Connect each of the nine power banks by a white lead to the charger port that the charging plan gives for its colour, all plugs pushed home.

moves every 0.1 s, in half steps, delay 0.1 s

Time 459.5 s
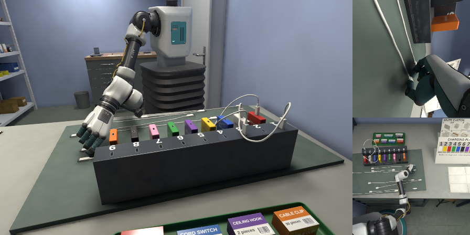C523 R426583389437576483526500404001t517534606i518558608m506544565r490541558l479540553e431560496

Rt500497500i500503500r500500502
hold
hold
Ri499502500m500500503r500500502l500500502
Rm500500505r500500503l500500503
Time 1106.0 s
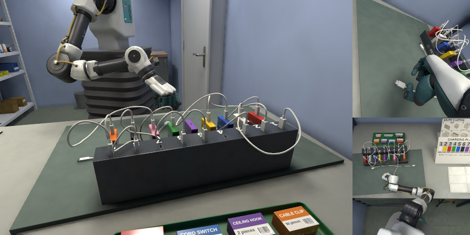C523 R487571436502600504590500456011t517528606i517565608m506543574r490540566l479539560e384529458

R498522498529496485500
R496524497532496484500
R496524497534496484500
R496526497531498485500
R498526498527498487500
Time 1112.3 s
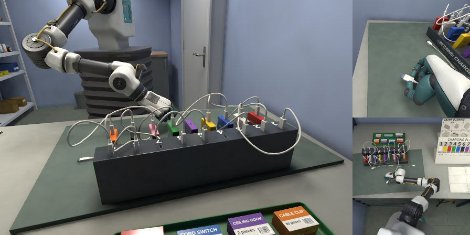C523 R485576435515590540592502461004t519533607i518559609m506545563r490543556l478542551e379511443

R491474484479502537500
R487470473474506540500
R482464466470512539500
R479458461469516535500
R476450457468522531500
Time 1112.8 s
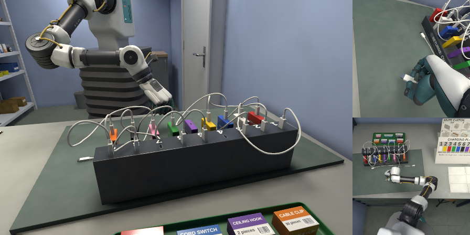C523 R480569427487597519585521451004t519533607i518559609m506545563r490543556l478542551e385514442

R472442456468526529500
R471436458469530527500
R471432462469532523500
R471436468472532517500
R474444477477528514500
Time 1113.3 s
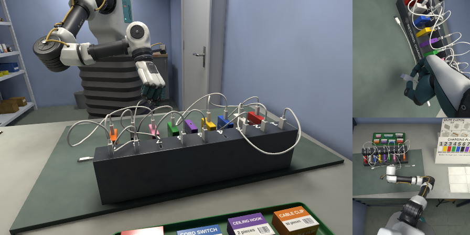C523 R472553416470595500564521426004t519533607i518559609m506545563r490543556l478542551e391516441

R479458484482522511500
R483470491486516508500
R493480497
hold
hold
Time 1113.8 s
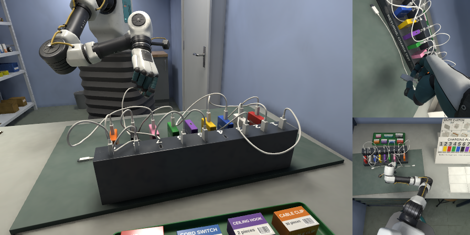C523 R468547413464593495554516417004t519533607i518559609m506545563r490543556l478542551e394518442

Rt501524483i505477482
R502498502
hold
R502498502
hold
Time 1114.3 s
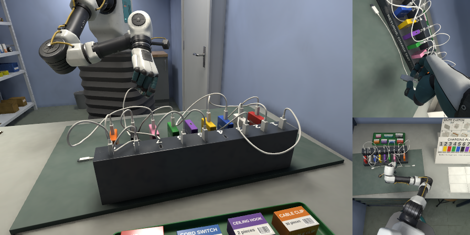C523 R468547413464593495554516417004t518533607i519559609m506545563r490543556l478542551e394518442

hold
hold
B503502500
B511505500
B520509500
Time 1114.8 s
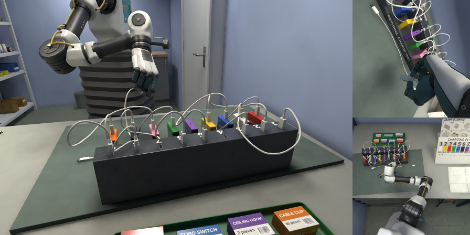C523 R469547413465593495554516417004t518533607i519559609m506545563r490543556l478542551e396518443

B528514500
B535518500
B541520499
B545522499
B547523499
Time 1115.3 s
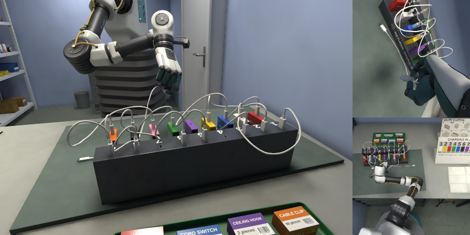C523 R491547417464593495554516417004t518533607i519559609m506545563r490543556l478542551e418518447

B547523500
B546523500
B543521500
B538519499
B533516499
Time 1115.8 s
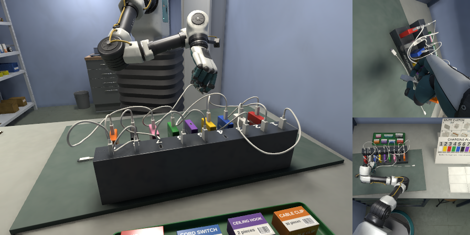C523 R519547422464593495554516417004t518533607i519559609m506545563r490543556l478542551e444518451

B526513500
B517508500
B508504500
hold
hold
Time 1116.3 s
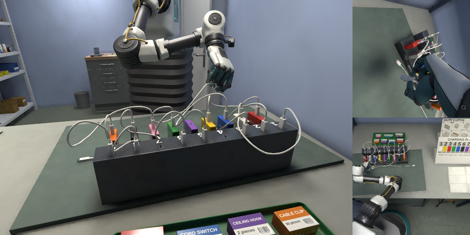C523 R527547424464593495554516417004t518533607i519559609m506545563r490543556l478542551e452517452

hold
hold
hold
R506500503
R502510502e497506495
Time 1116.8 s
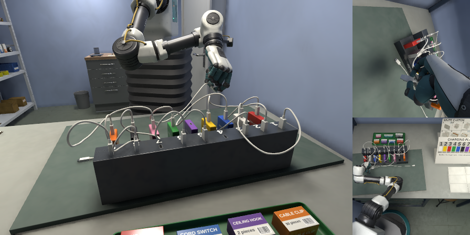C523 R527547424464593495554516417004t518533607i519559609m506545563r490543556l478542551e453518453

R500528502e497522495
R500546502e496540497
R502550502e498544498
R504544503e497538493
R504532503e495524483
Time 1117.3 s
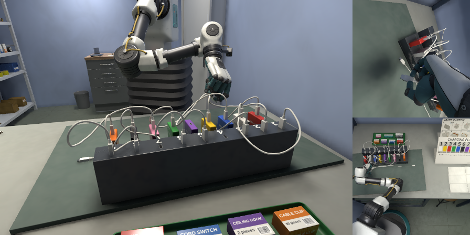C523 R527558424464593495554516417004t518533607i519559609m506545563r490543556l478542551e453527454

R502514502e493502474
R502500502e495492481
Re498490491
hold
hold
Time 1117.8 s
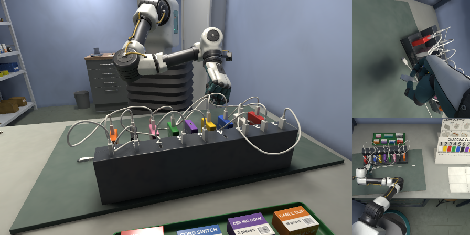C523 R527560424464593495554516417004t518533607i519559609m506545563r490543556l478542551e452528451

R502500502
R503496494502500502500
R508486477507498507500
R512470456512494512500
R511452439518494514500
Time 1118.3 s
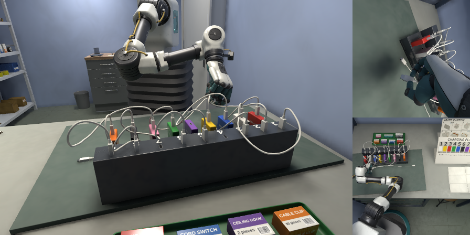C523 R527557419460592499554522419004t518533607i519559609m506545563r490543556l478542551e455525448

R509434432522494514500
R505418432526494511500
R500408435528492505500
R493400440527494499500
R489402439518498493500
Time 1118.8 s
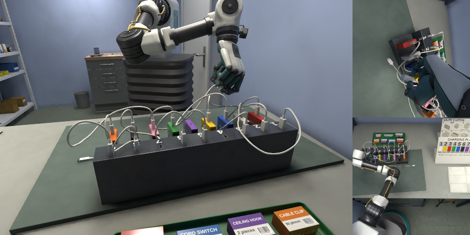C523 R527538403453587516556543430004t518533607i519559609m506545563r490543556l478542551e462506437

R485412430498506491500
R482426423479514494500
R482442423464520495500
R483456426456524498500
R481460425451526499500
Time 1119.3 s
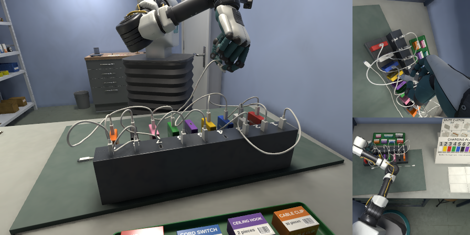C523 R523521383459591506549527417004t518533607i519559609m506545563r490543556l478542551e465500435

R481476425455524500500
R484506420461522501500
R490542421467518504500
R498574433477512506500
R501586451486506508500
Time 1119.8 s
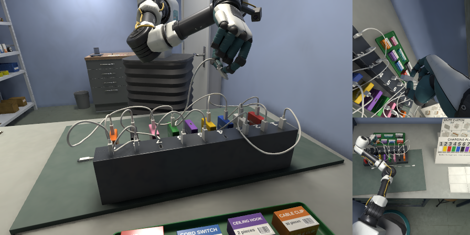C523 R520525363457589486533501406004t518533607i519559609m506545563r490543556l478542551e474511439

R504584470493502507500
R503572486495500505500
R501560496
R500548498
R500536500
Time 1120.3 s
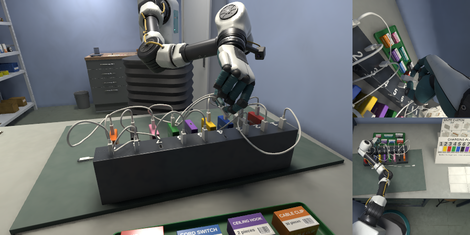C523 R520543357454587483532499405004t518533607i519559609m506545563r490543556l478542551e478519443

R500524500
hold
hold
hold
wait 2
R495494505
